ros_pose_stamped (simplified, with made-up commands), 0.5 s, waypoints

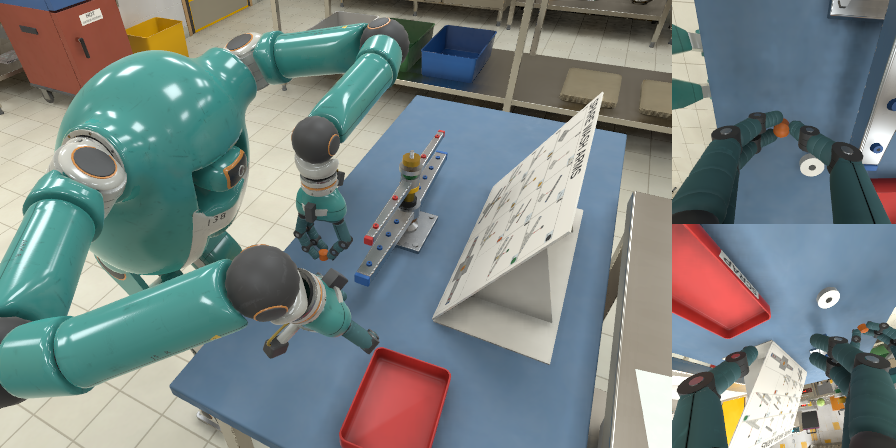R 538 -229 129, 14 55 -82, -91 39 11, 57, tips 0 -38 145, 12 36 146, -12 36 146. L 405 -56 56, 1 1 -100, 100 -3 1, 8, tips 0 13 146, 12 -9 147, -12 -14 147. Base. Camera 716 -601 663, -35 67 -66, 90 44 -4
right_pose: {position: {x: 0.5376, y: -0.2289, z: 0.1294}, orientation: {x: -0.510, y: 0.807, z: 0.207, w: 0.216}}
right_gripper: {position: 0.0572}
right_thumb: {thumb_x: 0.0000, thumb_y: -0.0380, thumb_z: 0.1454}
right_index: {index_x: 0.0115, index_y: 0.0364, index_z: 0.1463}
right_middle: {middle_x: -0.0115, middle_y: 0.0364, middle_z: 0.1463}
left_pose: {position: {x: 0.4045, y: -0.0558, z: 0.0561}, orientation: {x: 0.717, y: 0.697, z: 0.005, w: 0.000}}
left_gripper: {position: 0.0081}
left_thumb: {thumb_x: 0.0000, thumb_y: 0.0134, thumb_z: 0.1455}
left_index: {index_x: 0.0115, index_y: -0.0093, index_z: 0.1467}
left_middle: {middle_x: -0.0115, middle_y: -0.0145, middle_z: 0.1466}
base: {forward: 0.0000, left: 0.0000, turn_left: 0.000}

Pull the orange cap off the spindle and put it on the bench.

right_pose: {position: {x: 0.5375, y: -0.2290, z: 0.1297}, orientation: {x: -0.510, y: 0.806, z: 0.207, w: 0.216}}
right_gripper: {position: 0.0578}
right_thumb: {thumb_x: 0.0000, thumb_y: -0.0383, thumb_z: 0.1454}
right_index: {index_x: 0.0115, index_y: 0.0367, index_z: 0.1463}
right_middle: {middle_x: -0.0115, middle_y: 0.0367, middle_z: 0.1463}
left_pose: {position: {x: 0.4043, y: -0.0563, z: 0.0237}, orientation: {x: 0.718, y: 0.697, z: 0.005, w: 0.002}}
left_gripper: {position: 0.0000}
left_thumb: {thumb_x: 0.0000, thumb_y: 0.0099, thumb_z: 0.1443}
left_index: {index_x: 0.0115, index_y: -0.0092, index_z: 0.1457}
left_middle: {middle_x: -0.0115, middle_y: -0.0094, middle_z: 0.1451}
